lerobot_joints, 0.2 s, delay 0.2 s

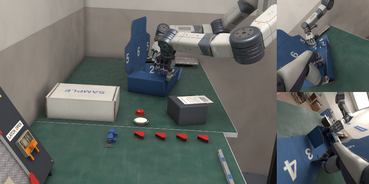R joints 28 36 -27 75 92 -72 -101, 561 -221 49, 30 24 -92, -15 97 20, 0, tips 8 44 120, 17 53 125, 6 45 63, -10 43 56, -22 42 51. L joints 54 39 -71 89 99 -54 -57, 513 72 94, 1 -14 -99, 0 99 -14, 43, tips 15 -19 124, 21 -77 125, 4 -76 125, -13 -79 122, -27 -78 110. Torso joints 771. Camera 615 1524 520, 2 -94 -33, -100 -3 5
{"right_j1.pos": 27.6, "right_j2.pos": 35.8, "right_j3.pos": -26.5, "right_j4.pos": 74.7, "right_j5.pos": 92.3, "right_j6.pos": -72.0, "right_j7.pos": -100.9, "right_grip.pos": 0, "right_thumb_x.pos": 7.5, "right_thumb_y.pos": 44.4, "right_thumb_z.pos": 120.4, "right_index_x.pos": 17.5, "right_index_y.pos": 52.5, "right_index_z.pos": 125.5, "right_middle_x.pos": 6.3, "right_middle_y.pos": 44.7, "right_middle_z.pos": 62.9, "right_ring_x.pos": -10.1, "right_ring_y.pos": 43.2, "right_ring_z.pos": 55.7, "right_little_x.pos": -22.0, "right_little_y.pos": 41.9, "right_little_z.pos": 50.9, "left_j1.pos": 53.6, "left_j2.pos": 38.7, "left_j3.pos": -71.0, "left_j4.pos": 88.9, "left_j5.pos": 99.0, "left_j6.pos": -54.1, "left_j7.pos": -57.1, "left_grip.pos": 45, "left_thumb_x.pos": 15.2, "left_thumb_y.pos": -18.5, "left_thumb_z.pos": 124.2, "left_index_x.pos": 21.3, "left_index_y.pos": -76.5, "left_index_z.pos": 125.2, "left_middle_x.pos": 4.4, "left_middle_y.pos": -76.4, "left_middle_z.pos": 124.7, "left_ring_x.pos": -12.6, "left_ring_y.pos": -79.1, "left_ring_z.pos": 121.6, "left_little_x.pos": -27.1, "left_little_y.pos": -77.5, "left_little_z.pos": 109.6, "t1.pos": 771.5}

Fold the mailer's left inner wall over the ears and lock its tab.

{"right_j1.pos": 27.8, "right_j2.pos": 35.7, "right_j3.pos": -26.7, "right_j4.pos": 74.4, "right_j5.pos": 92.0, "right_j6.pos": -72.1, "right_j7.pos": -101.0, "right_grip.pos": 0, "right_thumb_x.pos": 15.2, "right_thumb_y.pos": 70.9, "right_thumb_z.pos": 105.8, "right_index_x.pos": 21.8, "right_index_y.pos": 23.2, "right_index_z.pos": 108.7, "right_middle_x.pos": 6.3, "right_middle_y.pos": 44.7, "right_middle_z.pos": 62.8, "right_ring_x.pos": -10.2, "right_ring_y.pos": 43.5, "right_ring_z.pos": 55.5, "right_little_x.pos": -21.3, "right_little_y.pos": 41.0, "right_little_z.pos": 51.5, "left_j1.pos": 51.7, "left_j2.pos": 37.4, "left_j3.pos": -71.1, "left_j4.pos": 85.9, "left_j5.pos": 99.1, "left_j6.pos": -53.4, "left_j7.pos": -59.9, "left_grip.pos": 55, "left_thumb_x.pos": 15.3, "left_thumb_y.pos": -13.4, "left_thumb_z.pos": 124.1, "left_index_x.pos": 21.4, "left_index_y.pos": -79.4, "left_index_z.pos": 125.2, "left_middle_x.pos": 3.4, "left_middle_y.pos": -83.4, "left_middle_z.pos": 125.6, "left_ring_x.pos": -12.6, "left_ring_y.pos": -80.9, "left_ring_z.pos": 121.6, "left_little_x.pos": -27.0, "left_little_y.pos": -82.4, "left_little_z.pos": 109.2, "t1.pos": 771.3}
